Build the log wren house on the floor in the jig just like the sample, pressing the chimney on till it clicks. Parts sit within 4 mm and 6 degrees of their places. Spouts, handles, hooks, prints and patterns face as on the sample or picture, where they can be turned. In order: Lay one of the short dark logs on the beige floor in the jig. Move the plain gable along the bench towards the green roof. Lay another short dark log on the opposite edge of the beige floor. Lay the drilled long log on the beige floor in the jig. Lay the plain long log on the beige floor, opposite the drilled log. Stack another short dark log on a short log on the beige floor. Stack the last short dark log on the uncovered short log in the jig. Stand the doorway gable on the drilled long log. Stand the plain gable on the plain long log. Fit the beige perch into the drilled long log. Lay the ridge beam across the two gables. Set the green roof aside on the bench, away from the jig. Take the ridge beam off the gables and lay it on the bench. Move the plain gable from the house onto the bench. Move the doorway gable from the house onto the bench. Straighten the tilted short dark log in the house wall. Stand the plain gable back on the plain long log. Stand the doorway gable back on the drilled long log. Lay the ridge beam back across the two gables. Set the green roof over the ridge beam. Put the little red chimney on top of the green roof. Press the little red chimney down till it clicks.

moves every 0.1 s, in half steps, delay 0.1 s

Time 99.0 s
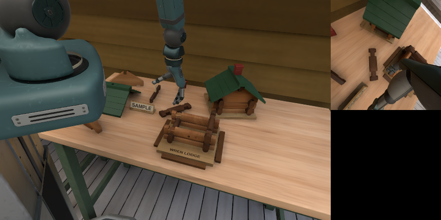C536 R505612429443580520576560474096t515488623i521606624m504606625e489472394

hold
R502500502502496500500
R506500504504492496500
R512504507508484492500
R516508511513478489500
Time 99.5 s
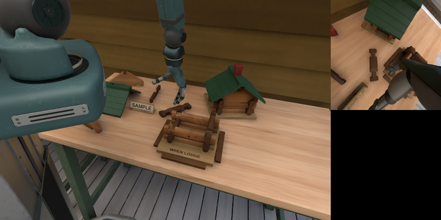C536 R505612430444580519577560477096t515488623i521606624m504607625e489472394

R517514513515472485500
R519516515517470481500
R517518513517470479500
R517516513515470479500
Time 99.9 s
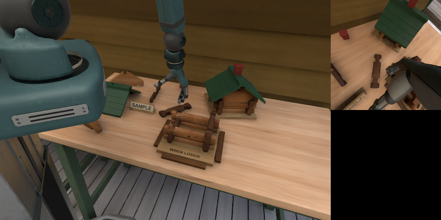C536 R509615433450585517586551502096t515488623i521606624m504607625e491475395

R515514513513470479500
R513514513513470477500
R512514511513470475500
R512512511513470475500
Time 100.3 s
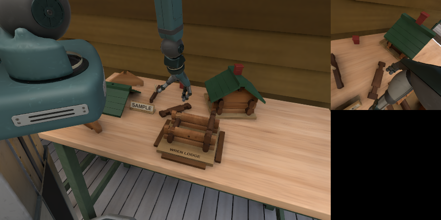C536 R512618435459590516590538522096t515488623i521606624m504607625e492477396

R510512510511472474500
R508512510511472472500
R506512510511472470500
R504512508509474470500
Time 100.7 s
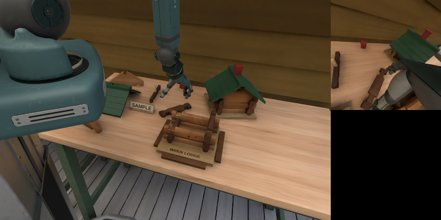C536 R515621437473595516588518544096t515488623i521606624m504607625e493481398

R504512506507474470500
R502512504507476470500
R502512504507476470500
R500514504507478468500
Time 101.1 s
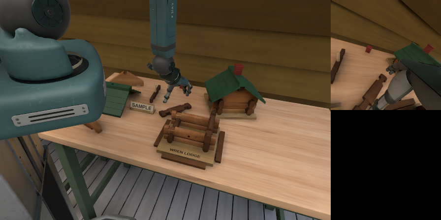C536 R517624439491598518580496561096t515488623i521606624m504607625e494486401

R498516504507478468500
R498516502507478466500
R498514502505480468500
R496514500505482470500
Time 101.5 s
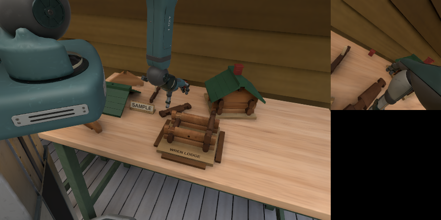C536 R517627440510597523565476572096t515488623i521606624m504607625e496495404

R498512500505488476500
R498510498503492484500
R500510500500496492500
R500514500
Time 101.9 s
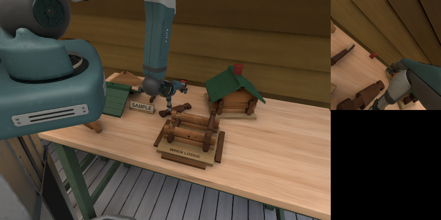C536 R518629440524593527553464577096t515488623i521606624m504607625e496502406

R500524500
R498530500
R498528504
R496522508500498500500
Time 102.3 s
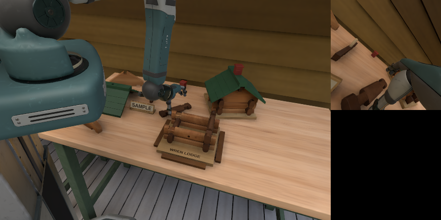C536 R518633440525593527552463577096t515488623i521606624m504607625e497507407

R495512514
R495506516500498500500
R499500522500498500500
R503500524500498500500
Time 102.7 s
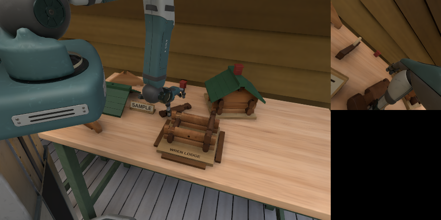C536 R517637443524593528551463578096t515488623i521606624m504607625e496510408

R503498530500496500500
R499500534500496500500
R492498538500494500500
R486500537500494500500
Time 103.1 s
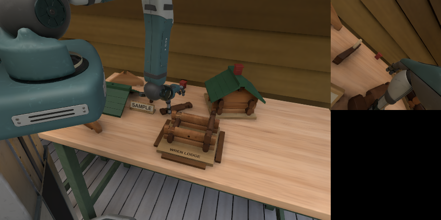C536 R517637448524593528549463579096t515488623i521606624m504607625e494510409

R486498537502494500500
R486500537502494500500
R488500540500494500500
R492500540500494500500
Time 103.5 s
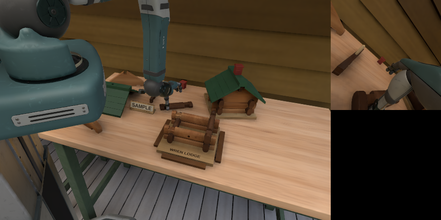C536 R514637457522593530545463581096t515488623i521606624m504607625e490510412

R496498538500496500500
R498500538500496500500
R500500538
R502500538500498500500
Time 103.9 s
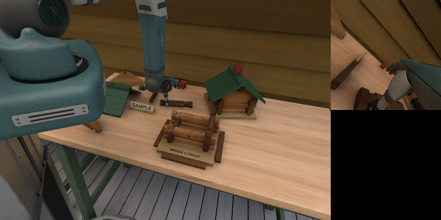C536 R514637464521593531542463583096t515488623i521606624m504607625e488511413

R506500536500498500500
R508498534
R509500528
R507500520
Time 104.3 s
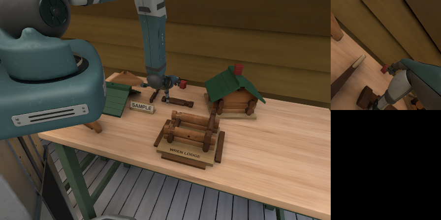C536 R515637472521593531541463584096t515488623i521606624m504607625e487512414

R504498510500500500500
hold
hold
hold
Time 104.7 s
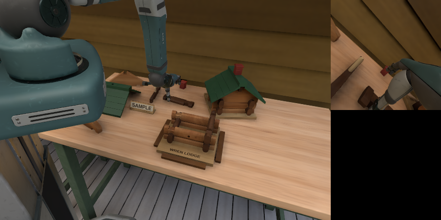C536 R516636475520593531541463584096t515488623i521606624m504607625e487512414

R498498496t500512501i500484501m500488500
R494494492
R491484486t500514501i500487501m500488500
R491476482498500502500t500512500i500495500m500488500
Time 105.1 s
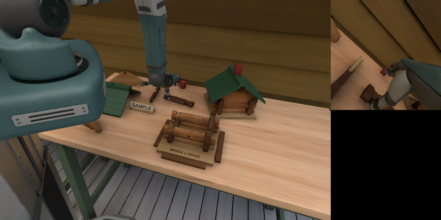C536 R515636474520593531541463584080t515498624i521591625m504596625e487511414

R501476482492502506500t500506500i500495500m500490500
R515484485484504509500t500505500i500496500m500495500
R527496485477506513500t500503500i500498500m500499500
R535504486471508517500t500510500i500495500m500498500
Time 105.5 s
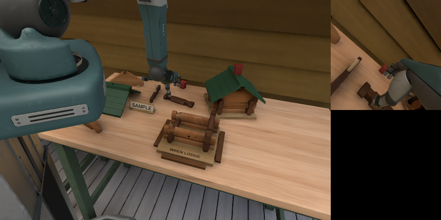C536 R516632470516596523544472585063t515507624i521585625m504586625e487505413

R537508484469508517500t500503500i500498500
R535508484471506517500t500499500i500501500m500499500
R529506487479506513500i500502500
R520504491486504509500
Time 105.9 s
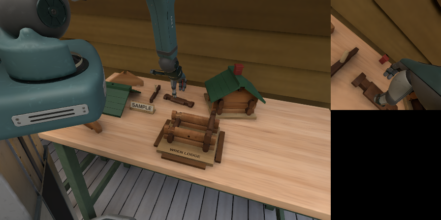C536 R522634466505600503550495586058t515511624i521584625m504584625e490501410

R510502494
hold
R500500498500500500500
hold
Rt500490500i500492500m500492500
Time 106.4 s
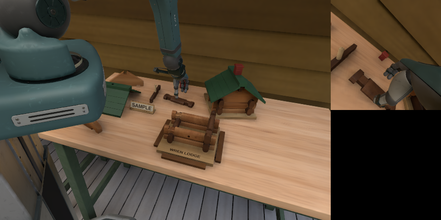C536 R524634465502600498551500586059t515510624i521584625m504584625e492501409

Ri501495501m499495502
Rt500493500i501495501m499495502
Ri501495501m500495501
Ri500494501m500493500
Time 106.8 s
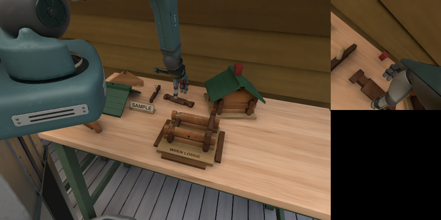C536 R524634465502600498551500586062t515501625i522578626m503578627e492501409

Ri500494500m500492500
Ri499492500m500492500
Ri499492499m501492499
Ri499492499m501492498
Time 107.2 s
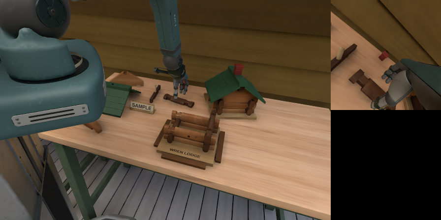C536 R524634465502600498551500586051t515500625i521568627m504567627e492501409

Ri500492499m500493499
Rm500495499
hold
hold
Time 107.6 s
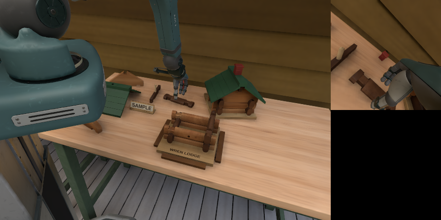C536 R524634465502600498551500586044t515501625i521560626m504559625e492501409

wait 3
R502506502
R504514504
R502520504
R502522504
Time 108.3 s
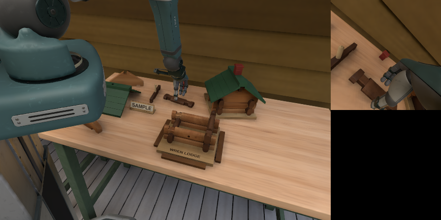C536 R524636465502600498551500586044t515501625i521560626m504559625e492502409

R500524500
R500524500
R500520500
R500514500
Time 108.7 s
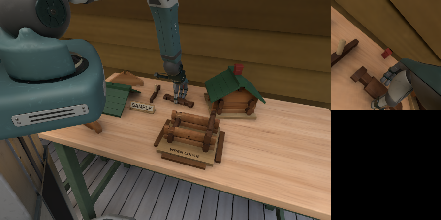C536 R525641466502600498551500586044t515501625i521560626m504559625e492507410

hold
hold
hold
Ri499489496m500490495
hold
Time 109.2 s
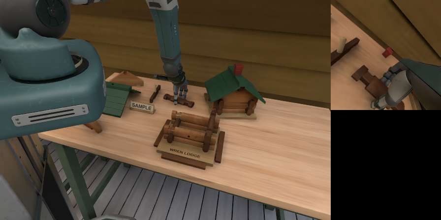C536 R525642466502600498551500586043t515501625i521559626m504559625e492509410

Ri500492497m501490495
Rm501492495
Rt500499500i500498499m501491494
Ri500496498m500491493
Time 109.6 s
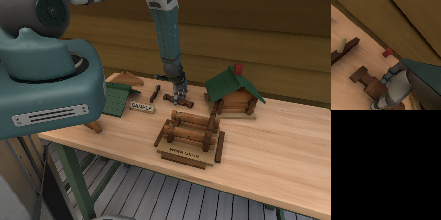C536 R525642466502600498551500586036t515498624i521549622m505548619e492509410

Rt499503501i500496498m499491493
Rt498506502
Rt497509502m499494495
hold
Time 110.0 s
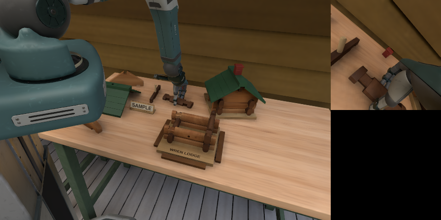C536 R525642466502600498551500586036t515493624i521546620m505543615e492509410

hold
Rt500506500i499498498m500497496
hold
Rt501506500i499497497m500496495
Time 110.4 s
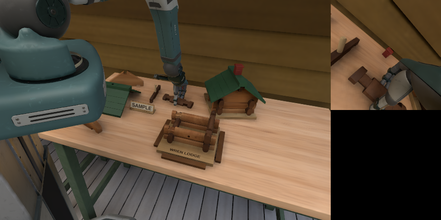C536 R525642466502600498551500586035t515493624i521545620m505543614e492509410

Ri500496497m501494494
Rm501492493
Rt497505500i500497498m501493493
hold
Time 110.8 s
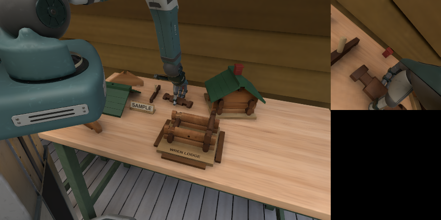C536 R525642466502600498551500586034t518494624i521544618m505542612e492509410

hold
Rt501505500
hold
hold
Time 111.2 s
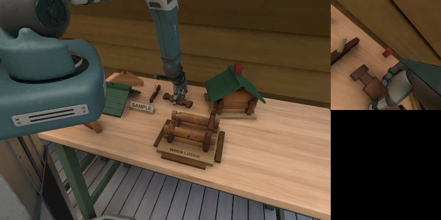C536 R525642466502600498551500586033t519494623i520543617m505541610e492509410

Rt501505501i500496497m500494494
Rt502505501m500493493
Rt502505501m500493493
Ri500499499m499493493
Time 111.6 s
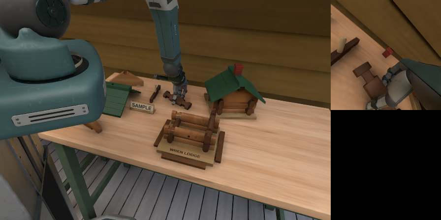C536 R525642466502600498551500586031t526494623i520540615m505538606e492509410

Rt497505500i500498498m499494492
Rt494505500
hold
hold
